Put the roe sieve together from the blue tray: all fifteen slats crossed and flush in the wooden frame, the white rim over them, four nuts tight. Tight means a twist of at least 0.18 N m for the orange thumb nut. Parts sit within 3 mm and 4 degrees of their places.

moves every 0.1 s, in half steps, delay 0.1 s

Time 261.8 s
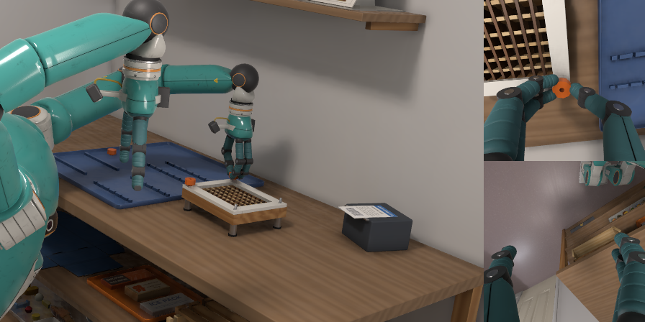C515 R468591560500600500480499598126t500425646i512574647m488574647e415561516 L509636730500600500459500591014t500515645i512484646m488483646e439593751

L504498500500608500500t500472484i500522490m500523490e502500498
L504500500500608500500t500470482i500524489m500525488
L502498498500608500500
L502498498500608500500
L502498498500608500500m500525489
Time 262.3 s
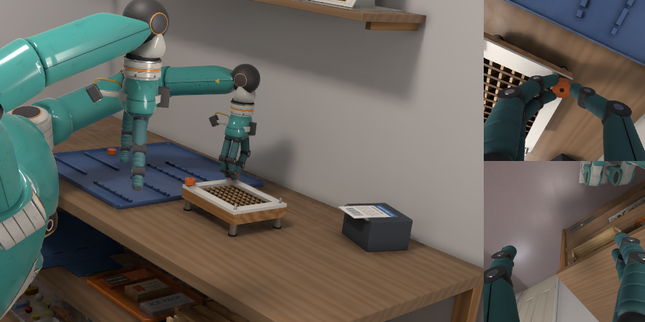C515 R468591560500600500480499598126t500425646i512574647m488574647e415561516 L510636730500600499557500582014t500515645i512485646m488483646e439594750

L502498498500608500500
L502498496500608500500e500498498
L502498496500608500500
L500498496500608500500
L500500496500608500500
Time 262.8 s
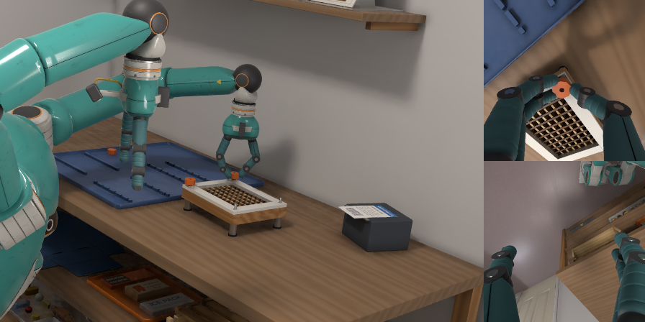C515 R468591560500600500480499598126t500425646i512574647m488574647e415561516 L511636730500600500600500495014t500515644i512485646m488483646e441595750

L500498496500608498500
L500498496500608498500
L498498498500608500500
L498498498500608500500
L498498498498608500500e500498500
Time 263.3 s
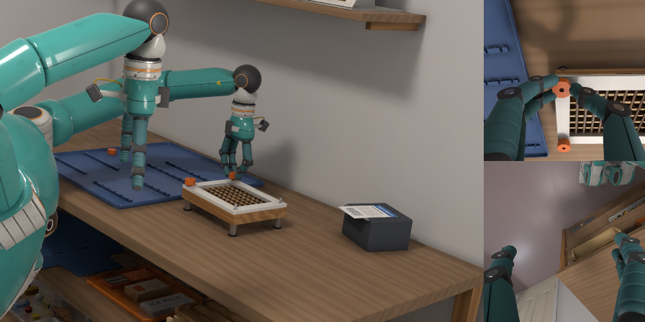C515 R468591560500600500480499598126t500425646i512574647m488574647e415561516 L510636729500600500548500412014t500515644i512485646m488483646e441597750

L496498498498608500500
L496498500500608500500
L496498500500608500500
L498498500500608500500
L498498502498608500500
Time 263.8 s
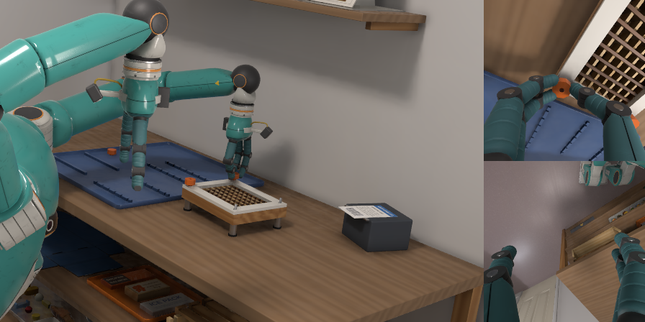C515 R468591560500600500480499598126t500425646i512574647m488574647e415561516 L510636729500600500450500413014t500515644i512485646m488483646e441598750

L498498502498608500500
L498498502500608500500t500477488i500518492m500519492e496500502
L498498502500608500500t500492497i500506498m500507498
L498498502500602500500t500501500i500499500m500499500
L498498502500560502500t500502500i500498500m500498500
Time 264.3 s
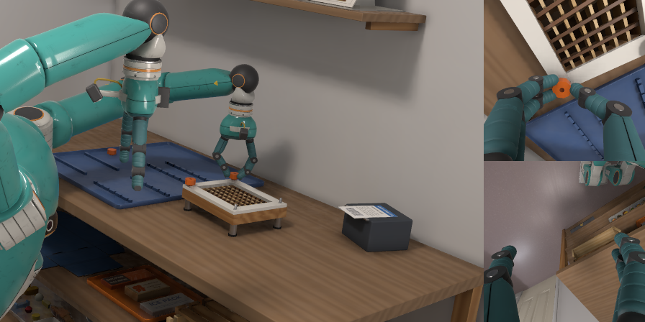C515 R468591560500600500480499598126t500425646i512574647m488574647e415561516 L509636729501600500400501497016t500516645i512484646m488482646e440599751

L498500500500510502500t500503500i500497500m500497500
L500500498500456500500t500503500i500497500m500496500
L500500498500414500500t500505500i500496500m500496500e496492500
L502500498500396500500
L502500498500394500500t500504500m500499500
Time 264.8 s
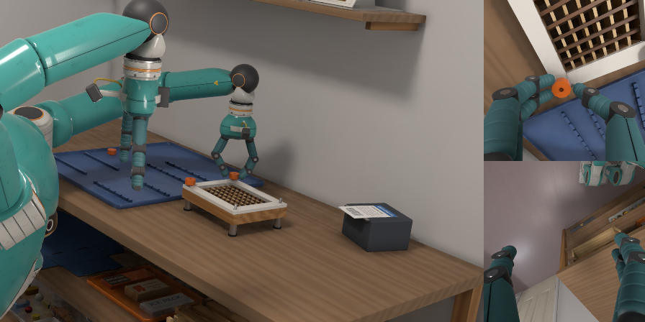C515 R468591560500600500480499598126t500425646i512574647m488574647e415561516 L509636729500600500404500471026t500521645i512479646m488477647e441599751

L502500498500392500500
L504500498500392500500
L504500500500394500500
L504500500502394500500
L502500500502394500500e498490498
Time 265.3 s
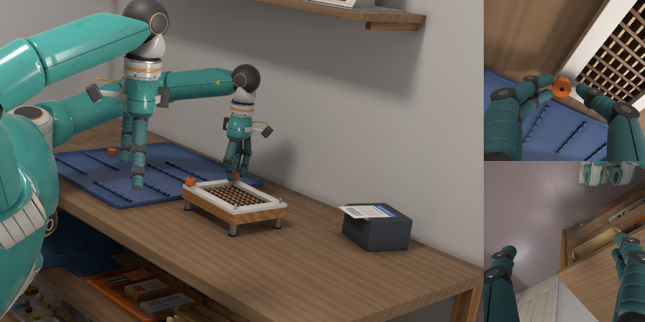C515 R468591560500600500480499598126t500425646i512574647m488574647e415561516 L510636729500600500473500404030t500524645i512477646m488477647e441598750

L502500500500392500500
L502498502500392500500
L502500502500392500500
L502500502500394500500
L500500504502394500500
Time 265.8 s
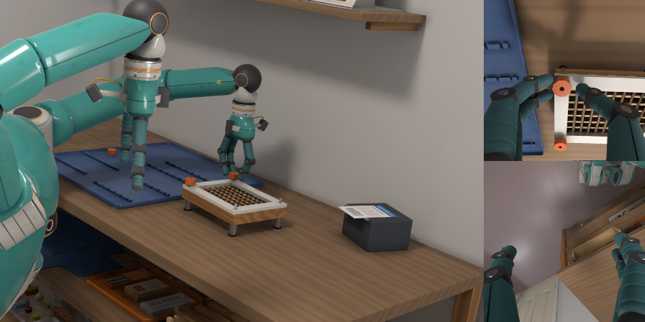C515 R468591560500600500480499598126t500425646i512574647m488574647e415561516 L510636729500600499568500426030t500524645i512477646m488477647e441597750

L500500504502394500500
L500500502500394500500e496492500
L500500502500394500500
L498500502500392500500
L498500502500392500500
